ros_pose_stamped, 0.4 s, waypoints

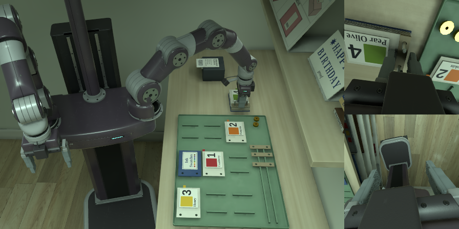R 326 -123 309, 0 0 -100, 0 -100 0, 94. L -98 640 46, 0 -1 -100, 98 -21 0, 28. Base. Camera 1040 132 1122, -72 12 -69, 18 98 -3
right_pose: {position: {x: 0.3257, y: -0.1227, z: 0.3088}, orientation: {x: 1.000, y: 0.000, z: 0.000, w: 0.001}}
right_gripper: {position: 0.0940}
left_pose: {position: {x: -0.0975, y: 0.6395, z: 0.0463}, orientation: {x: 0.778, y: 0.628, z: -0.004, w: 0.004}}
left_gripper: {position: 0.0282}
base: {forward: 0.0000, left: 0.0000, turn_left: 0.000}

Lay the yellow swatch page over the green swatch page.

right_pose: {position: {x: 0.3264, y: -0.1230, z: 0.3086}, orientation: {x: 1.000, y: 0.000, z: 0.000, w: 0.000}}
left_pose: {position: {x: -0.0837, y: 0.6287, z: 0.0878}, orientation: {x: 0.782, y: 0.623, z: -0.003, w: 0.002}}
base: {forward: 0.0005, left: -0.0001, turn_left: 0.000}
